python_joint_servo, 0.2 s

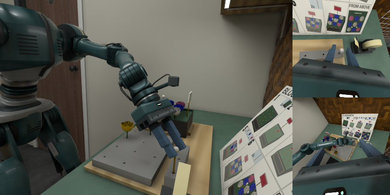R joints 67 63 -9 126 -85 89 30, 397 -232 492, 69 52 -50, 54 -83 -12, 110. L joints 80 -10 -97 47 -127 48 53, 655 -130 125, 63 -24 -74, -34 -94 1, 34. Torso joints 413. Base. Camera 689 -475 322, -30 93 -23, 95 32 4
right.servo_j([1.175, 1.097, -0.162, 2.206, -1.483, 1.545, 0.523])
right.gripper.move(0.110)
left.servo_j([1.398, -0.172, -1.694, 0.813, -2.208, 0.841, 0.927])
left.gripper.move(0.034)
torso.move(0.413)
base.move(0.000, 0.000, 0.000)

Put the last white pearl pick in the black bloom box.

left.servo_j([1.399, -0.169, -1.694, 0.816, -2.208, 0.841, 0.927])
left.gripper.move(0.013)
